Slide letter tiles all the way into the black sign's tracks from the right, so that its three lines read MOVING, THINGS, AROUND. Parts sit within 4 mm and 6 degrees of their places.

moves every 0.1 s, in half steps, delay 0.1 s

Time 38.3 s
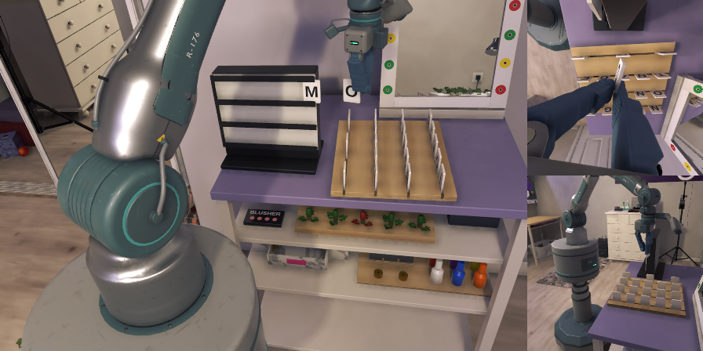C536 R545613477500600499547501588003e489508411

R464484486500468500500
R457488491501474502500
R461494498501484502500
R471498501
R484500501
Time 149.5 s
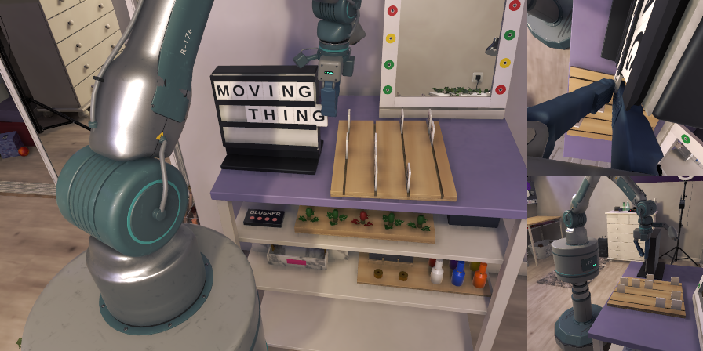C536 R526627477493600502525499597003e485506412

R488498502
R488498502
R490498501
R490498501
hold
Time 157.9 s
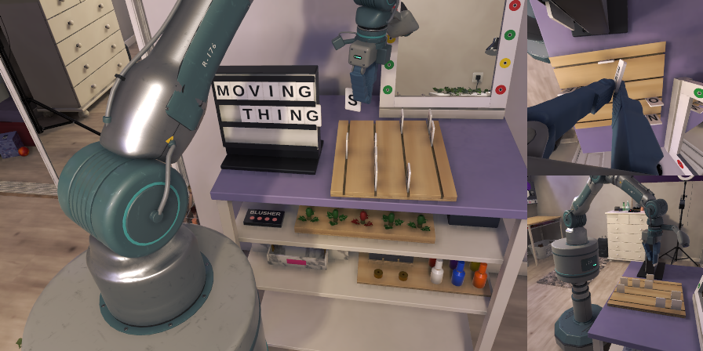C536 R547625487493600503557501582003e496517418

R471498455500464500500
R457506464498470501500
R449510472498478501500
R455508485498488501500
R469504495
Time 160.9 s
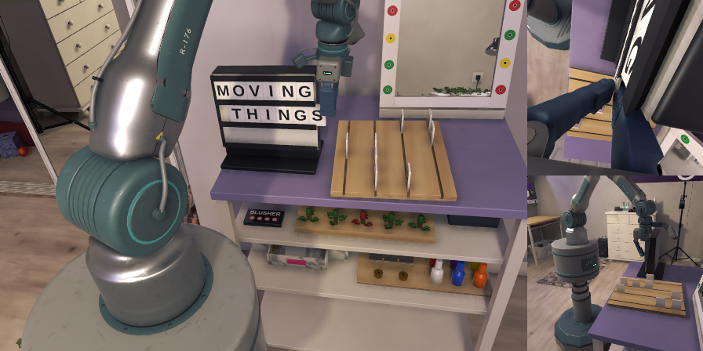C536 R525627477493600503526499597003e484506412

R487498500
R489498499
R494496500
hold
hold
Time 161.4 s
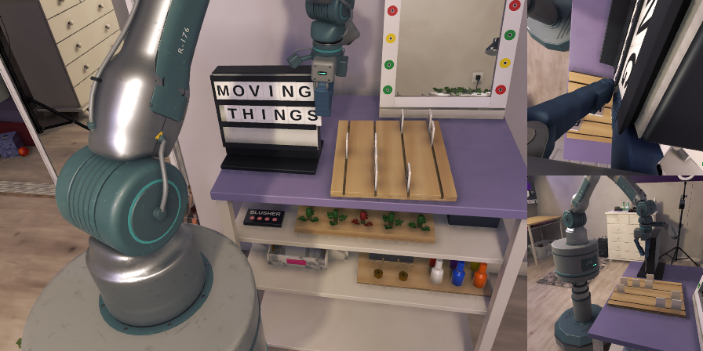C536 R523627478493600503526499597003e483505412

hold
R499498498500500500512
hold
hold
hold
hold
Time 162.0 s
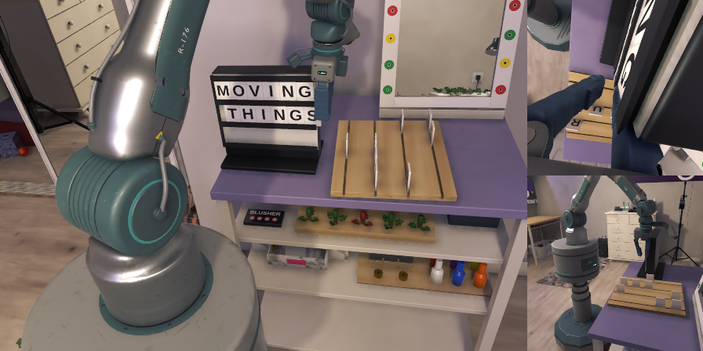C536 R523627478493600503526499597018e483506412

hold
R501498497
R506498498
R511500496502500508500
R515504495504500520500
R515508489507498527500
R509508482507498529500
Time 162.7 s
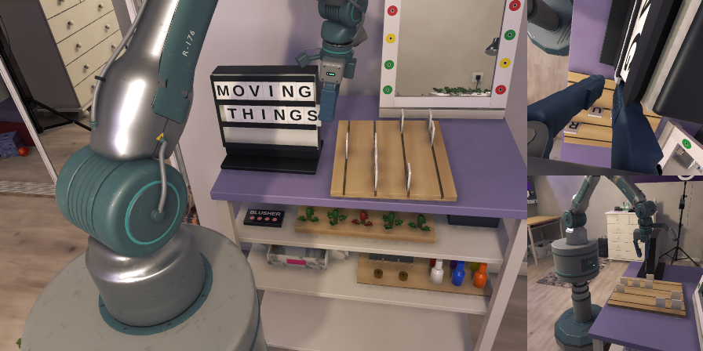C536 R525628478484599505526499597018e487507413

R500504481505498523500
R494500487
R490498495501500504500
R492498496
hold
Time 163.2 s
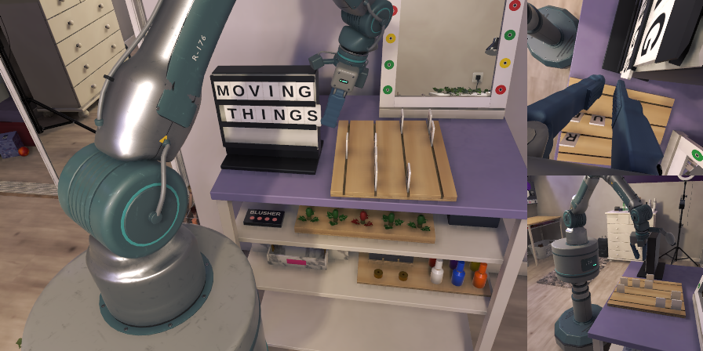C536 R525629475471595508525500597018e493510412

R499498498
hold
R496498499
R492496501498498501500
R490496501
R490498503
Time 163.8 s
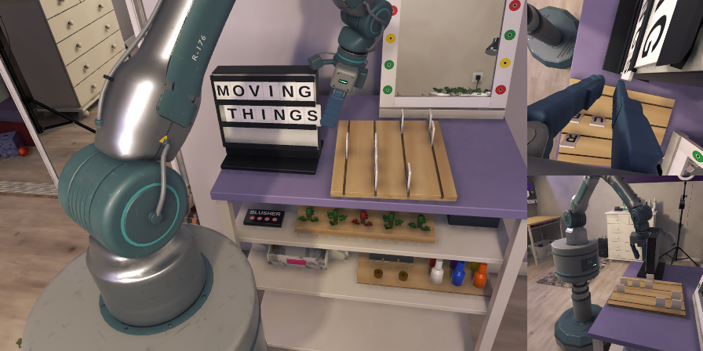C536 R525629474471595508525500597018e493510412

R490498501
R490496501
R490496501
R492498501
R492498501
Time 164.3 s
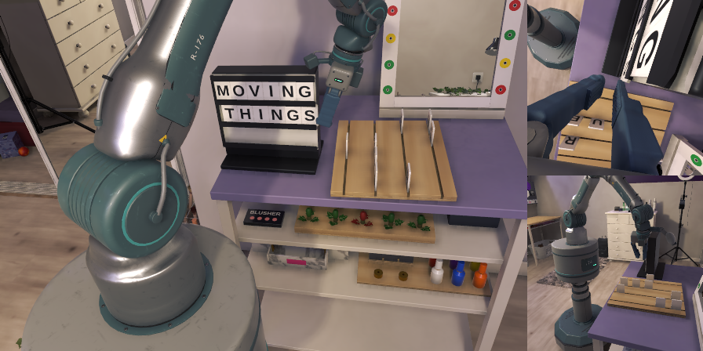C536 R523629475470595507524501597018e491510412

R492498501
R492496501
R491496499
hold
R494498500
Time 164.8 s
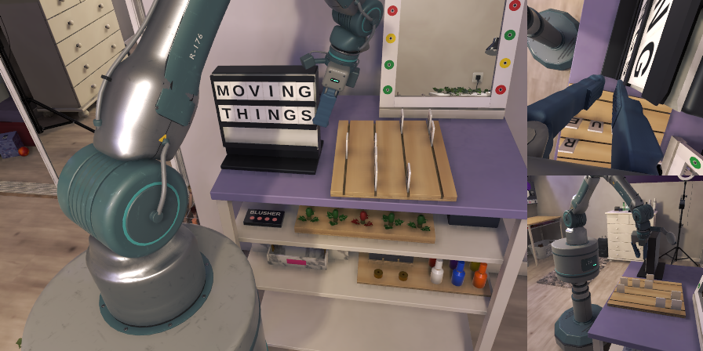C536 R521629476470595507524501597018e491509412

hold
R497498499
hold
hold
hold
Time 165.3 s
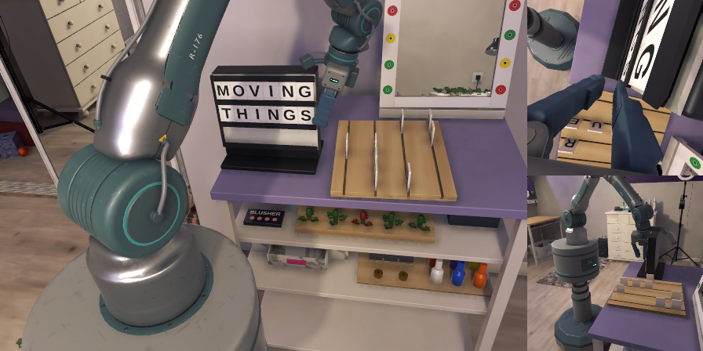C536 R520629476471595507524501597018e490509412

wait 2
R499498498
R507496496
R519496494
R537494490500504500500
R547494489500510500500
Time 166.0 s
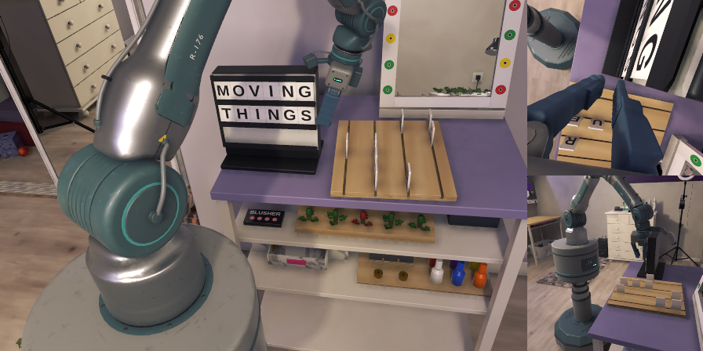C536 R523628475470595507524501597018e491510412

R542496493500522500500
R530498496500532500500
R523498499500536500500
R523498501502538499500
R523500501503538501500
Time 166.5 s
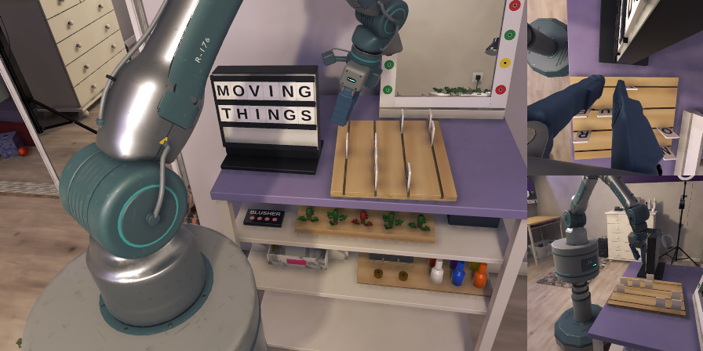C536 R532628474472595513544501590018e496511410

R523500501501536502500
R523500501500536500500
R523502501502538499500
R521502501502538499500
R521502501500536500500
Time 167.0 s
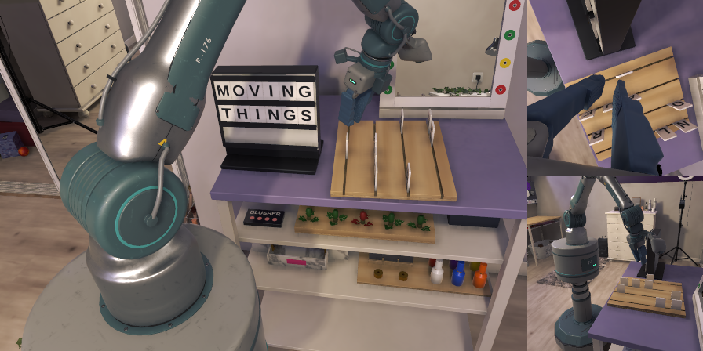C536 R539629475477595523572501569018e497510407

R522504503500536500500
R524506503502536499500
R523506501502538499500
R521506501502538499500
R520508502502536499500
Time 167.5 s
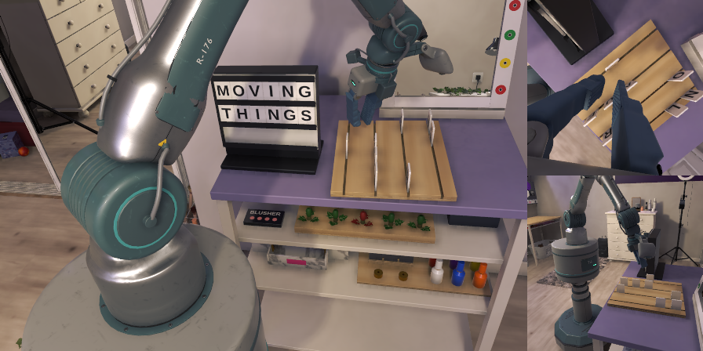C536 R546631475487594531593501537018e498510405

R520510502502536499500
R520512502500536500500
R519512500500536500500
R517514501502538499500
R515516501501536497500
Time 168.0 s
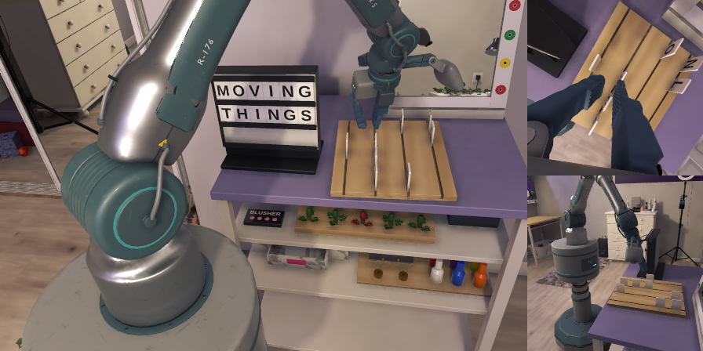C536 R551634476497594534600501508018e499511406

R515524501501532497500
R515532501500524500500
R511532501500514500500
R506524500
R499512498
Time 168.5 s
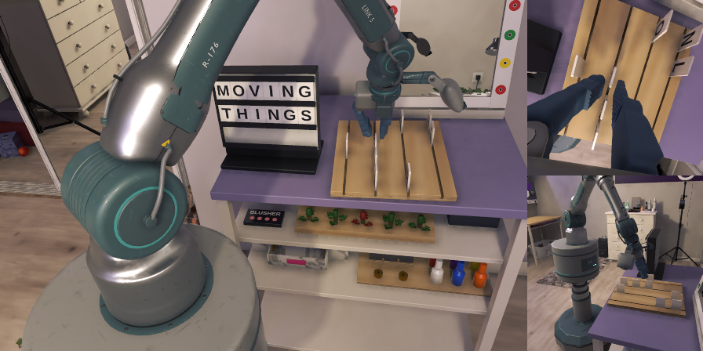C536 R556642477506594535598500482018e501514408

hold
hold
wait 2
R497506497
R494518496
R495530497
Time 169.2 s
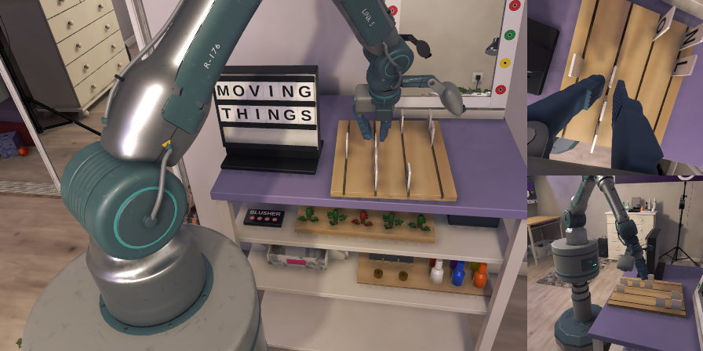C536 R556644476506594535598500482018e502515409

R496536499
R496532499
R494526500
R494516500
R494508500
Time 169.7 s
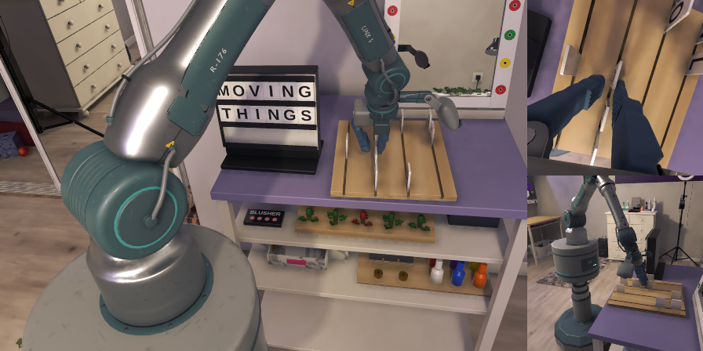C536 R555652476506594535598500482018e504519412

hold
hold
hold
R499498498502500499482
hold
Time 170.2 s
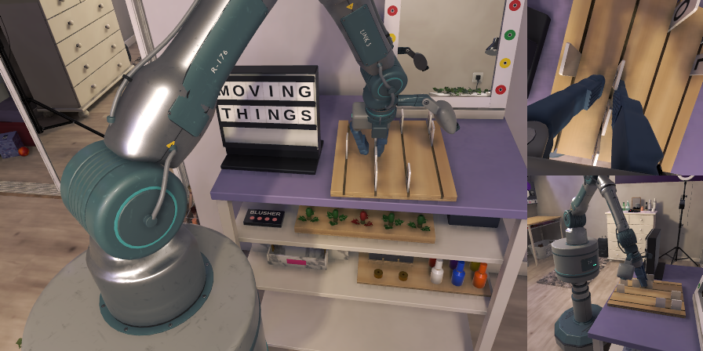C536 R554654476506594535598500482018e505520412

hold
hold
hold
hold
R497490499
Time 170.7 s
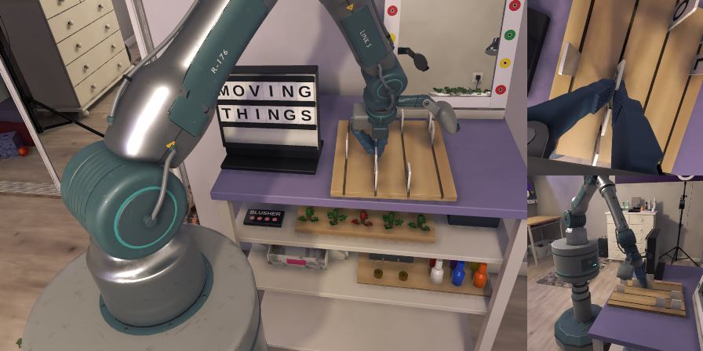C536 R554654476506593536598500482003e505520412

R497474499
R496458499500498500500
R494448500500492500500
R493452498500480500500
R493462498500470500500
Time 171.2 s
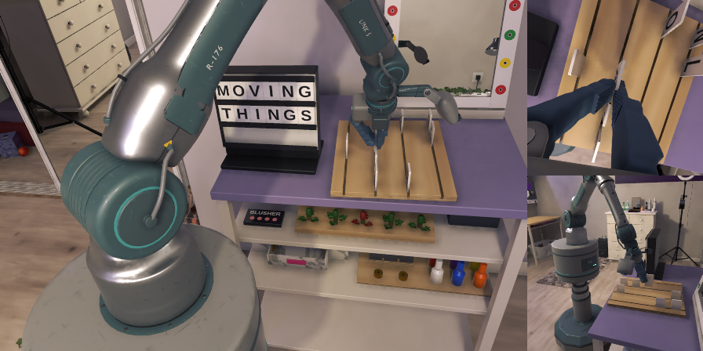C536 R554647476506593536599500484003e502516410

R491472499500464500500
R489474499500460500500
R487476498500460500500
R486478496500462500500
R484480495500462500500
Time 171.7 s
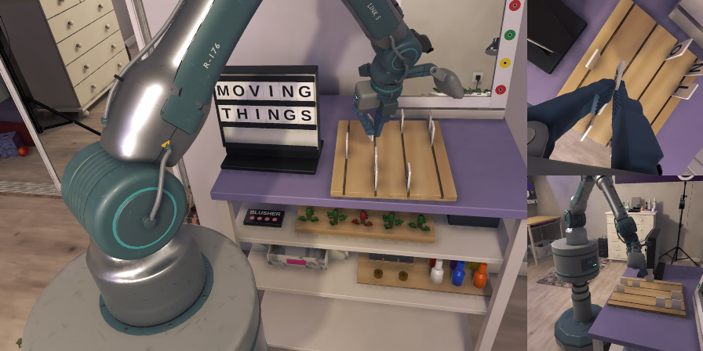C536 R552639476494593535598500517003e502514407

R482482495500462500500
R477484495500460500500
R475488495501460502500
R475490495501462502500
R473496496500462500500
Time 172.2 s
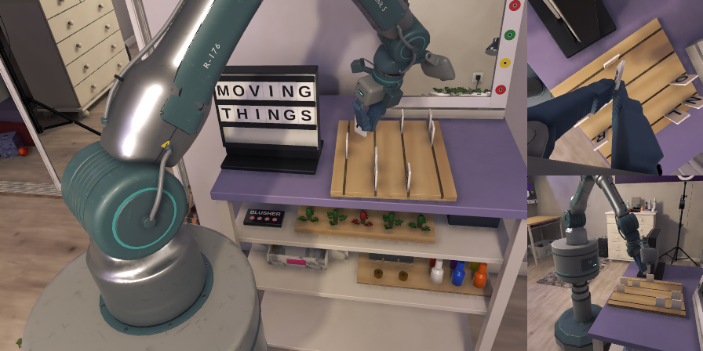C536 R547635475482593530586500551003e502514407

R473498496500462500500
R474502498500462500500
R476506497500462500500
R476510497500462500500
R479512499500462500500
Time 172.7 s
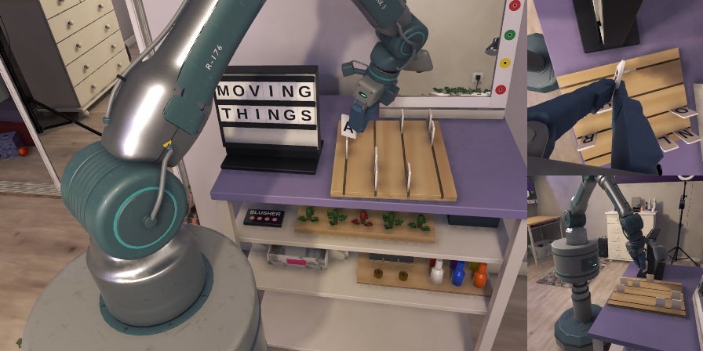C536 R542636474473594523565500576003e503516409

R479512499500460500500
R477514501500462500500
R473516502500466500500
R472516503500474500500
R473514507
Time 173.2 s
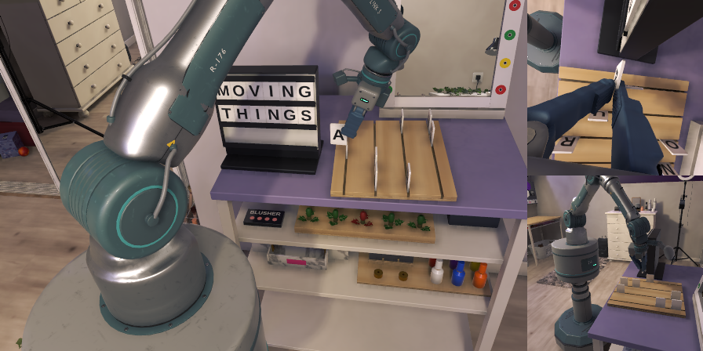C536 R536640474467594512535500594003e503520414

R481508506
R488500502500500500500
hold
R499496498
hold
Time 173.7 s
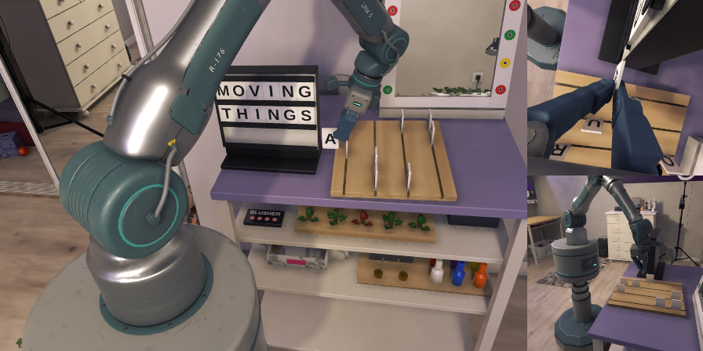C536 R531642476466594509526500596003e502521416

R497498499
R492496502502500499500
R489496504504500499500
R488496502
R490498501
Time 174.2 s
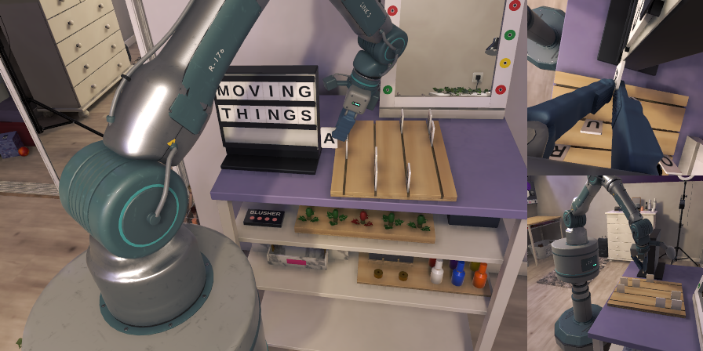C536 R530642476466594510526499596003e501520416

R488498502
R488498502
R487498500
R488498502
R486496502
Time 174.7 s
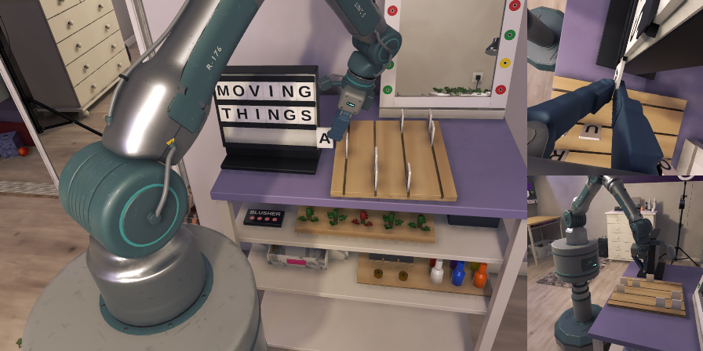C536 R528642477466594510526499596003e500519416

R488496502
R488498502
R488498502
R488498502
R487498500
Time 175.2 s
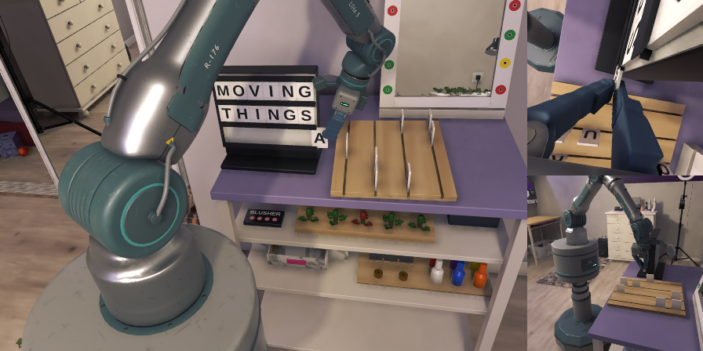C536 R525642478466594510526499596003e498519417

R487498500
R490496501
hold
R497498499
hold
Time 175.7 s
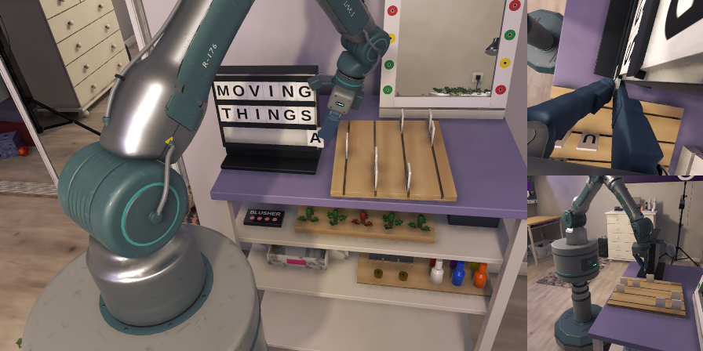C536 R522642478466594510526499596003e497518417

hold
R499498498500500500512
hold
hold
hold
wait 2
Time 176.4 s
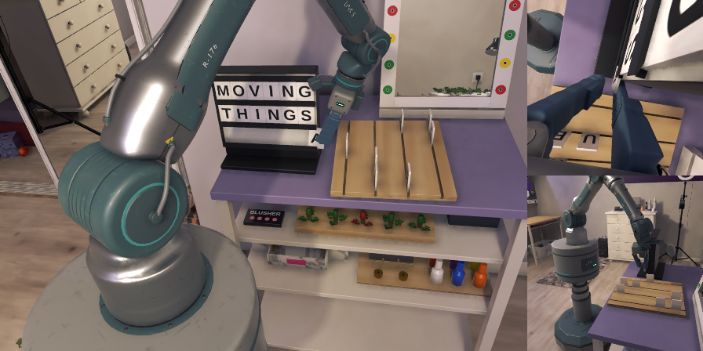C536 R522642478466594510526499596018e497518417

R504496499
R516496497
R531492492
R548488486
R556482480500506500500
R553478475500518500500
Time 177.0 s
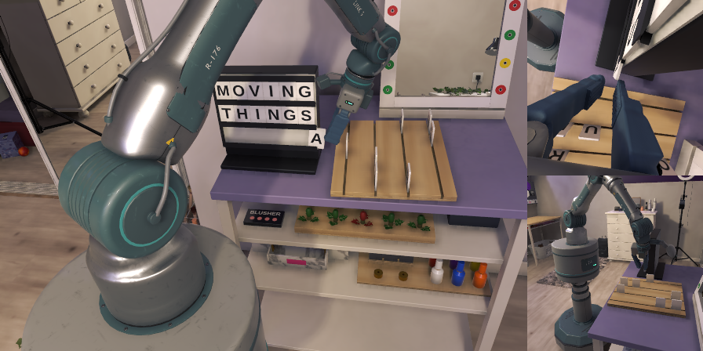C536 R527642477466594510526499596018e500519416

R545478471500528500500
R535478472500534500500
R530480476500538500500
R530482476499538498500
R529482474499538498500
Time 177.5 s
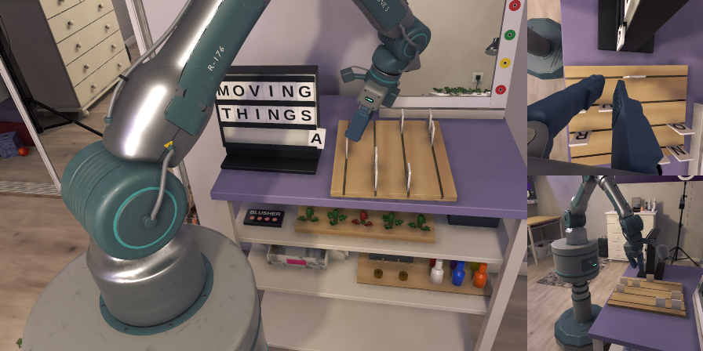C536 R541636470469593519550499587018e504516409

R529484474500538500500
R529484474500538500500
R527484472500538500500
R528484470500538500500
R528486470498538501500
